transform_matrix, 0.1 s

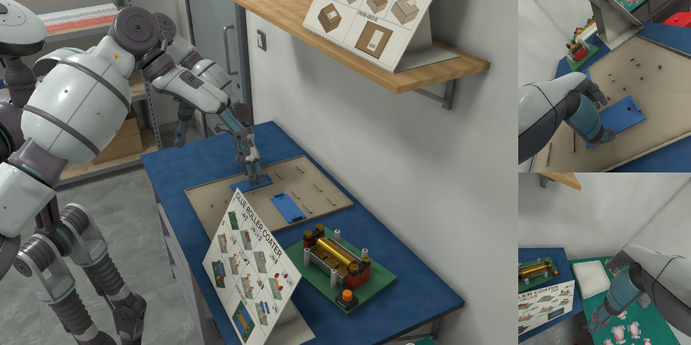R 636 -106 646, 0 0 -100, 100 0 0, 119, tips 21 -14 152, 30 130 154, 6 130 155. L 371 608 48, 0 0 -100, -72 69 0, 60, tips 21 -18 154, 30 -98 155, 6 -98 155. Base. Camera 1058 -808 1118, -34 76 -56, 92 38 -6
right matrix: 0.001 1.000 -0.002 0.636 1.000 -0.001 0.005 -0.106 0.005 -0.002 -1.000 0.646; gripper: 0.119; thumb: 0.021 -0.014 0.152; index: 0.030 0.130 0.154; middle: 0.006 0.130 0.155
left matrix: -0.695 -0.719 0.002 0.371 -0.719 0.695 0.000 0.608 -0.001 -0.001 -1.000 0.048; gripper: 0.060; thumb: 0.021 -0.018 0.154; index: 0.030 -0.098 0.155; middle: 0.006 -0.098 0.155
base: 0.000 0.000 0.000

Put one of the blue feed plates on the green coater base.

right matrix: 0.001 1.000 -0.003 0.637 1.000 -0.001 0.005 -0.106 0.005 -0.003 -1.000 0.646
left matrix: -0.695 -0.719 0.002 0.371 -0.719 0.695 0.001 0.608 -0.003 -0.001 -1.000 0.031; thumb: 0.021 -0.019 0.154; index: 0.030 -0.097 0.155
